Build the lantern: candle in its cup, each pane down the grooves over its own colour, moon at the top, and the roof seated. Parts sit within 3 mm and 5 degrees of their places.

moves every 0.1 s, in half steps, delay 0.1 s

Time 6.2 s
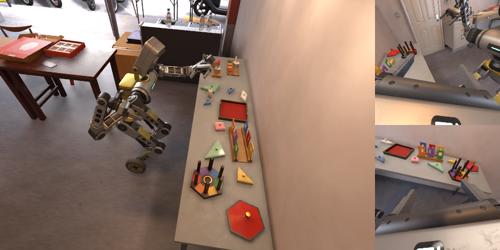C546 R447697457590543492510462408110e371741461 L528700561452520414423538552110e513738640

hold
R500496500 L500496500
R500484500e500484500 L500484500e500484500
R500470500e498470501 L500470500e500470500
R500458500e501458497 L500456500e502458499
R500454500e504456494 L500454500e501456497
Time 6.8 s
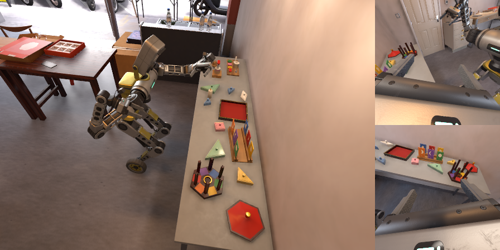C546 R447691457590543492510462408110e371735461 L528694561452520414423538552110e513733640

R500454500e503454497 L500454500e501456497
R500456500e500458500 L500458500e500458500
R500460500e499460503 L500462500e500460500
R500458500e499458503 L500458500e500458500
R500456500e498456501 L500456500e500456500
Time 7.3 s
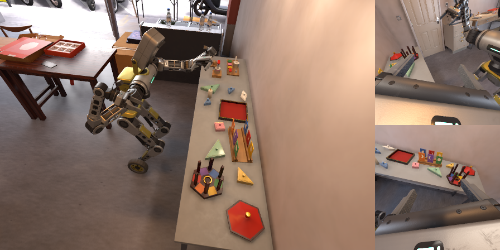C546 R447680457590543492510462408110e371723460 L528682561452520414423538552110e513721640

R500458500e500458500 L500456500e500456500
R500458500e500458500 L500458500e500458500
R500458500e500458500 L500458500e500458500
R500464500e499464503 L500466500e499462503
R500478500e497476508 L500478500e497472503
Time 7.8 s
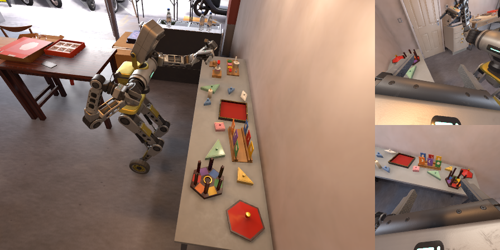C546 R447668457590543492510462408110e371712460 L528671561452520414423538552110e513710640

R500492500 L500492500
hold
hold
hold
hold
L512524508512490502496
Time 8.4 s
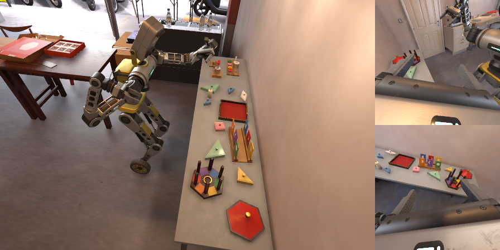C546 R447668457590543492510462408110e371711461 L528670561452520414423538552110e513708640

L526548516523480504491
L530560522528474506500
L530560521528474506496
L530560521528474506500
L530558521530474505496
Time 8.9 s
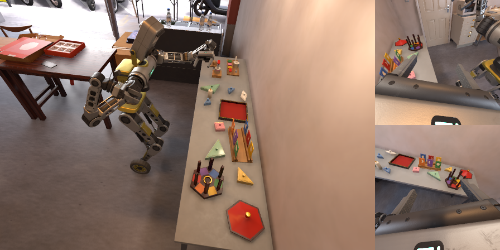C546 R447667457590543492510462408110e371711461 L534683565468536413413524542097e509709650

L530558522530474505500
L528558523528476506495
L528560523528476506500
L529560525528474506496
L529558525529474503500
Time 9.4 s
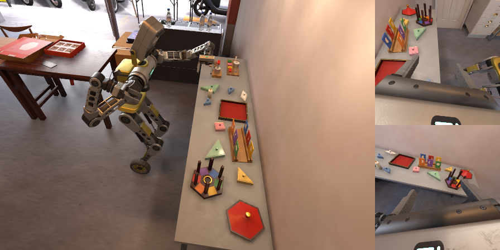C546 R447667457590543492510462408110e371711461 L542699571485557420404510525084e507708656

L529558525529474503495
L527558526528476506500
L527558526528476506496
L527558526528474506500
L527558526529474503496
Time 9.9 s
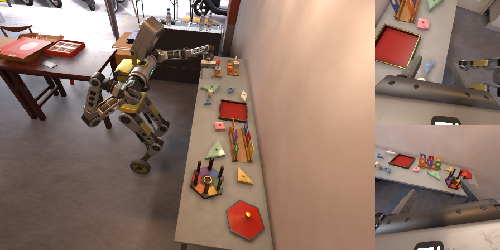C546 R447667457590543492510462408110e371711461 L550715578499576435400501504075e506706659

L526558526529474503500
L526558528528474506495
L526556528528474506500
L526556526528476506496
L526556526528476506500
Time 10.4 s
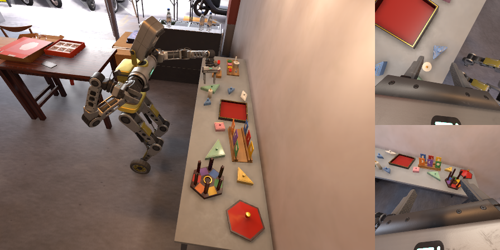C546 R447667457590543492510462408110e371711461 L557730585508591459402499479062e507706657

L524552527527476504500
L515532516518484502500
hold
L501500502
hold
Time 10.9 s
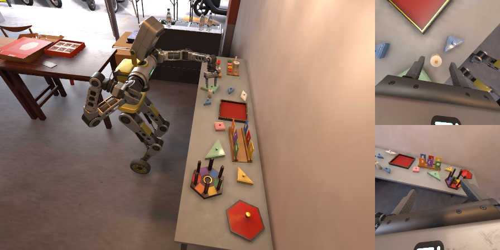C546 R447667457590543492510462408110e371711461 L561739589509596474406500466062e508706654

L500506500
L500542500
L501576502500502500488
L501572502
L500546500
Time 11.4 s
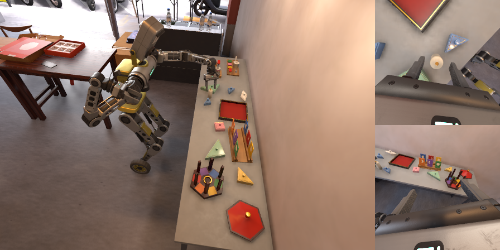C546 R447667457590543492510462408110e371711461 L561749590509596474406500467050e507711655

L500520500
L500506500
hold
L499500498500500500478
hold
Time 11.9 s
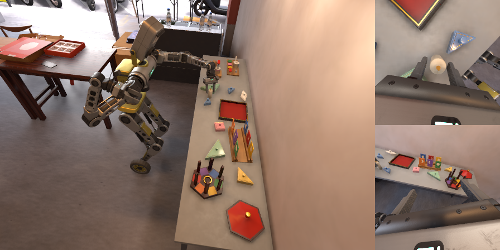C546 R447667457590543492510462408110e371711461 L561753590509596474406500467050e506712655

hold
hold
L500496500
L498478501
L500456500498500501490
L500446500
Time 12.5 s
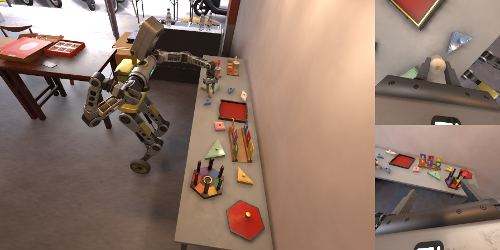C546 R447667457590543492510462408110e371711461 L561750590509596474406500467035e507710655

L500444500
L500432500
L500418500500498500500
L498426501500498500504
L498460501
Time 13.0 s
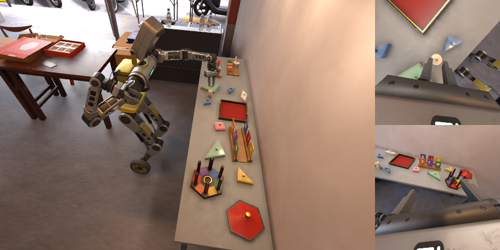C546 R447667457590543492510462408110e371711461 L561732590509596473406500466024e509702654

hold
hold
L502538499500500500534
L501570497
L500558500
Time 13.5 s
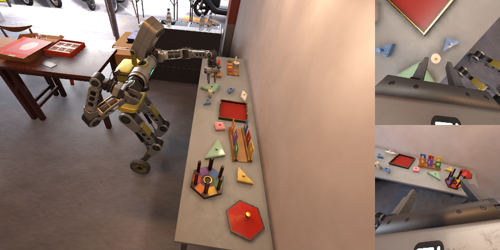C546 R447667457590543492510462408110e371711461 L561734589509596474406500466062e508705654

L500520500
hold
hold
L502542499502500499500
L502578499502502499488
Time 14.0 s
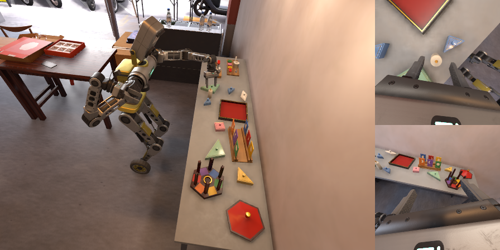C546 R447667457590543492510462408110e371711461 L561740589510596474406500466062e508707654

L500576500
L501544502500500500500
L501520502
L500506500
hold
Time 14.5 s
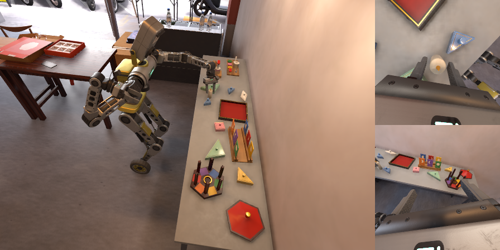C546 R447667457590543492510462408110e371711461 L561753589509596474406500467050e506712655

L500500500500500500478
L500500500
hold
hold
L500496500
L500478500
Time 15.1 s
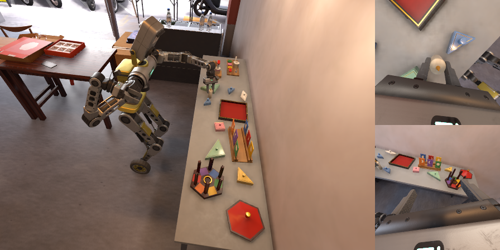C546 R447667457590543492510462408110e371711461 L561753589509596474406500467035e506712655

L500458500500500500490
L500446500
L499444498
L499430498
L498418501
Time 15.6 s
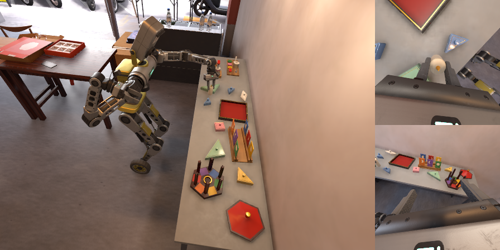C546 R447667457590543492510462408110e371711461 L561741589509596475406500466034e508706654

L496410501500498500500
L491410499500496500500
L484412498500494500500
L472418500500492500500
L453432501500488500500e493460516
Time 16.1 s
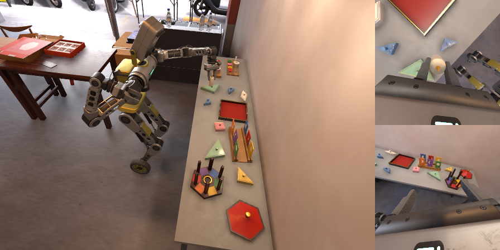C546 R447667457590543492510462408110e371711461 L559718589510596475407501463034e510695652

L442450501500486500500e487466527
L460474501501490502500e491480516
L486494501
hold
hold
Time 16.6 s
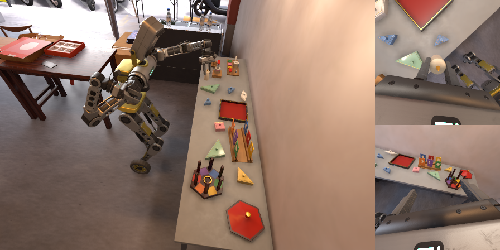C546 R447667457590543492510462408110e371711461 L549709590512596476410500456034e508691656

hold
B500500496
B501500488
B501500479
L499500498 B502500471
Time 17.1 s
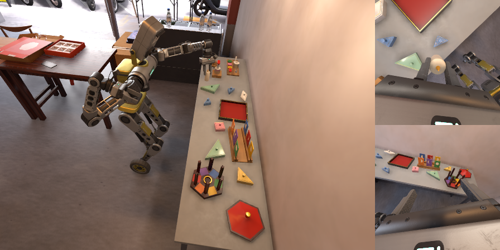C546 R444667456590543489507462408110e367711463 L550709585511596476409500459034e511691653

B502500463
R497500499 L499500498 B503500455
B503500448
B504500441
L499498498499500498500 B504500435
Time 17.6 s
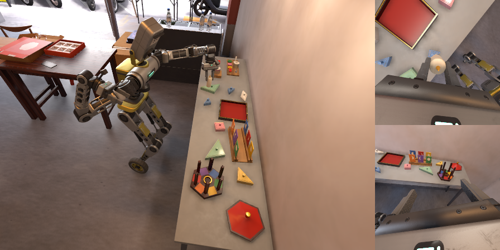C546 R425667453586543474491462408110e351711473 L552709562507596474403500475034e526691635

B504499430
B504499426
L500500500 B505500422
B505500419
B505500417
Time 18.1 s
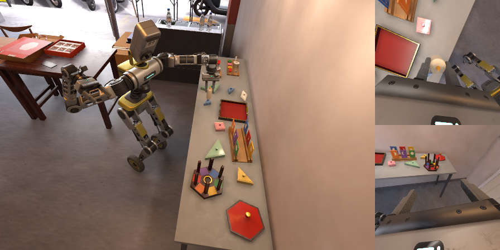C546 R394667455576543451466462414110e329711495 L547709524500596473400501503034e542691603

B505499416
B505499416
B505500417
B505500419
R499500502 B505500422
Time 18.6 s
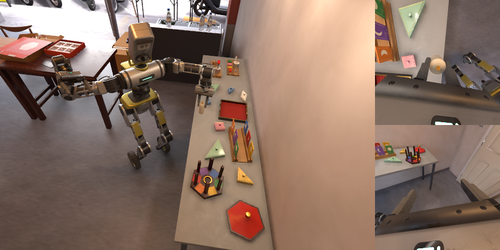C546 R363667468557543430441462429110e313711526 L530709487491596474406501534034e549691563

B505500426
R500500500 B504500430
B504499434
B503499440
B503500447
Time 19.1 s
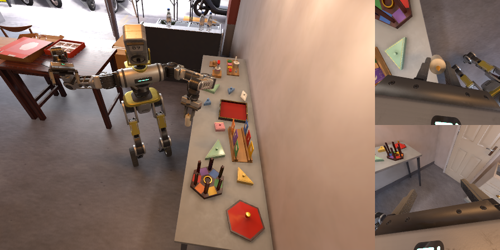C546 R341667485537543418425462446110e308711553 L507709460485596477418501557034e544691529

B503500454
B503500462
R500500498 B502500470
R500500498 L502500500 B501500478
B500500487
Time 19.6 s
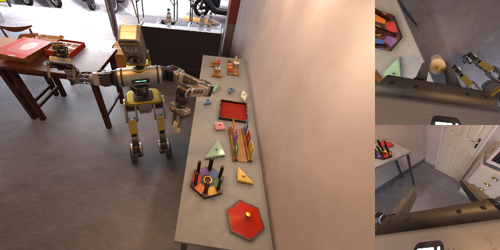C546 R331667495526543414418462456110e308711568 L493709450482596479426501567034e539691513

R502500498 L502500502 B501500495
B506500502
B515500508
B526500513
B536501517
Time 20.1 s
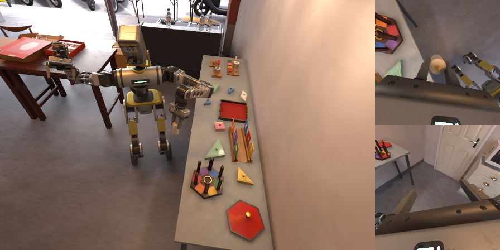C546 R333667489527543414419462456110e309711561 L495709445482596479425501566034e541691509

B545501521
L502500498 B552501525
L502500498 B559501528
B564502530
R502500498 B567502532
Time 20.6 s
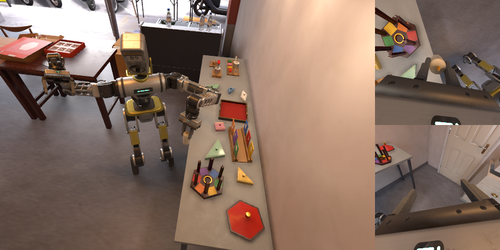C546 R348667452535543417423462448110e316711522 L513709424484596477419501559034e553691492

B568502533
B569502534
B568502533
B564502531
B559502529
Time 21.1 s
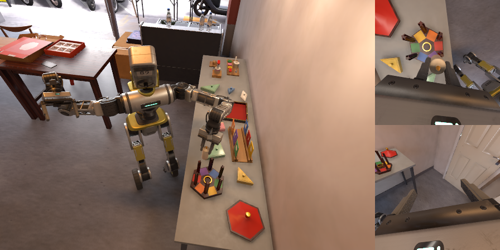C546 R371667408545543422430463439110e331711474 L539709400487596476413500548034e570691473

B554502526
B547501522
B538500518
R497500503 L498498501 B529500514
B519500510
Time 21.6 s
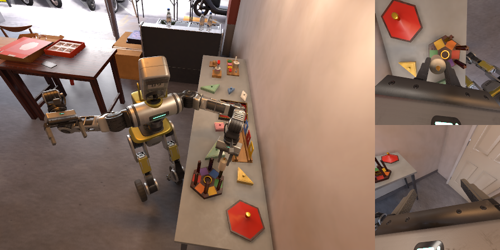C546 R389667381551543426435462434110e344711444 L556709387489596475409500542034e582691461

B509500505
hold
hold
hold
hold
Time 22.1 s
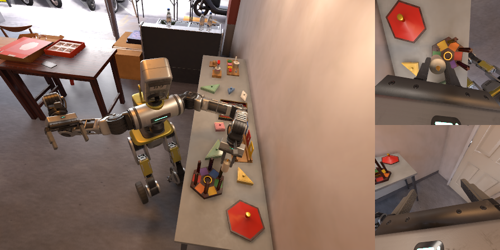C546 R391667379552543426436462433110e345711441 L558709386489596475409501541034e583691461

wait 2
E504500
E522501
E551502
E584503
E614504
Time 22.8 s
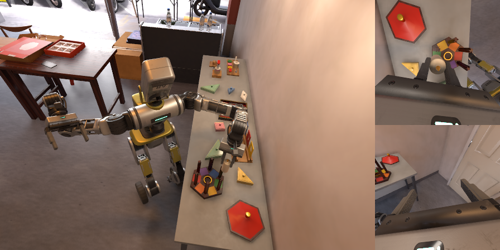C546 R391667379552543426436462433110e345711441 L558709386489596475409501541034e583691461

E637505
E650505
E651505
E640505
E619504
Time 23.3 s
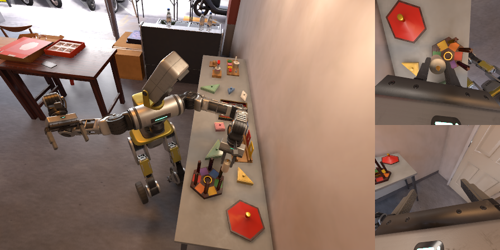C546 R391667379552543426436462433110e345711441 L558709386489596475409501541034e583691461

E589503
E554502
hold
hold
hold
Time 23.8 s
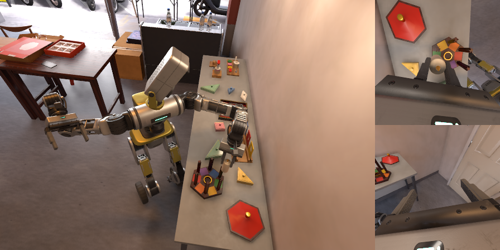C546 R391667379552543426436462433110e345711441 L558709386489596475409501541034e583691461

hold
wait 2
L468512510500496500500
L434524518500494500500
L418530524500492500500
L426528522500492500500
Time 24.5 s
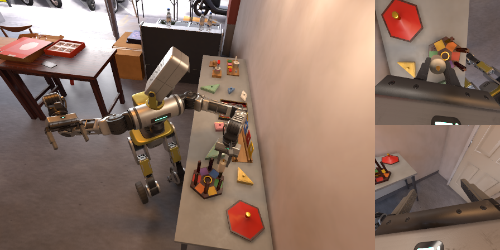C546 R391667379552543426436462433110e345711441 L549713389490596474407501538034e583693460

L454518514
hold
L498500500
hold
L500506500
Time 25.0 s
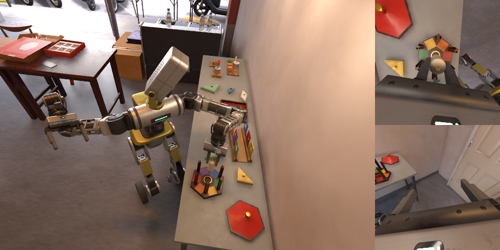C546 R391667379552543426436462433110e345711441 L541716391491596474406501535034e582694460

L500536500
L500568500
L500586500
L502588500498498502500
L500588502
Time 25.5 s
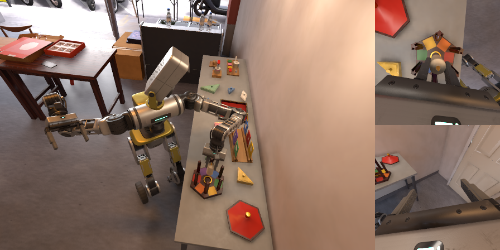C546 R391667379552543426436462433110e345711441 L541730391491596474406501535034e583702463

L500580502500500500500
L500550500
hold
hold
hold
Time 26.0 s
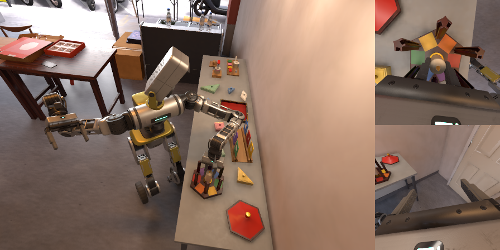C546 R391667379552543426436462433110e345711441 L541744391491596474406501535034e583707465

hold
L500504500
L500508500
L500512502
L500514502
L500510500
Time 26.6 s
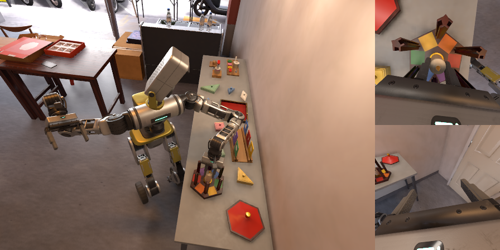C546 R391667379552543426436462433110e345711441 L541746391491596474406501535034e583708466

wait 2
L498500500
hold
L500506500
L500510500500500500516
L500508500
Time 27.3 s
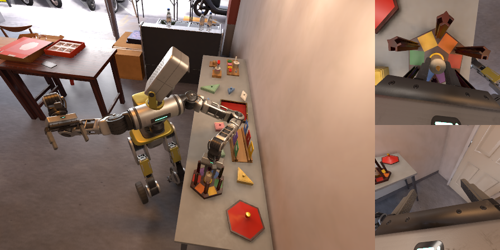C546 R391667379552543426436462433110e345711441 L541747391491596474406501535034e583709466

L500504500
hold
L500496500
L500468500
L500436500
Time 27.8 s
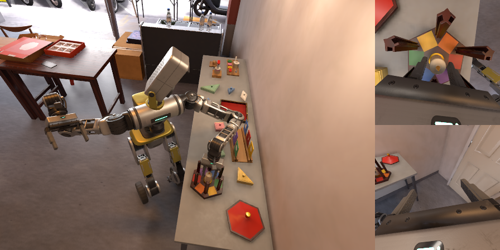C546 R391667379552543426436462433110e345711441 L541747391491596474406500535050e583708466

L500422500
L500422500
L500422500
L500428500
L498454500
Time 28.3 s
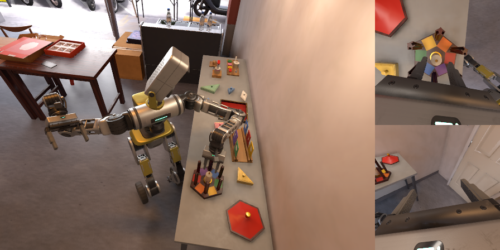C546 R391667379552543426436462433110e345711441 L541727391491596473406501535050e583699462

L498484500
hold
hold
hold
B500500499
B500500491
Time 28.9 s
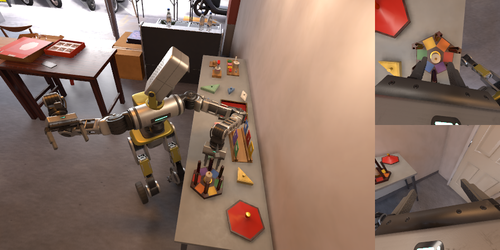C546 R391667379552543426436462433110e345711441 L541723391491596474406501535050e583698461

B501500476
R498500500 B502500459
L498500498 B503500445
R498500502 B504500435
B504500431
